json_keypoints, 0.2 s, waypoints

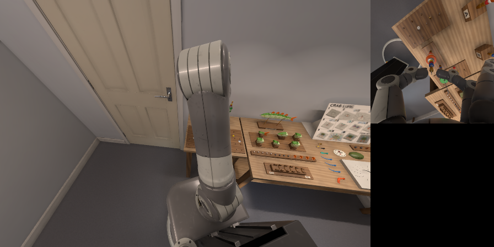R 466 -198 214, 2 -3 -100, 53 -85 3, 17, tips 0 -21 158, 30 122 159, 0 19 160, -30 120 161. Camera 14 135 871, 61 -18 -77, -29 -96 0
{"arm": {"points": [464.0, -194.9, 333.5, 456.5, -182.7, 213.0, 475.9, -214.1, 214.2], "thumb": [0.0, -21.2, 158.1], "index": [30.3, 122.0, 159.4], "middle": [0.0, 19.0, 159.9], "ring": [-30.3, 119.8, 161.4]}}

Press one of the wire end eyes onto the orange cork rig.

{"arm": {"points": [463.1, -195.7, 326.8, 455.7, -183.5, 206.3, 474.9, -214.9, 207.6], "thumb": [0.0, -20.8, 158.0], "index": [30.3, 125.0, 156.6], "middle": [0.0, 19.1, 160.5], "ring": [-30.3, 123.8, 157.5]}}
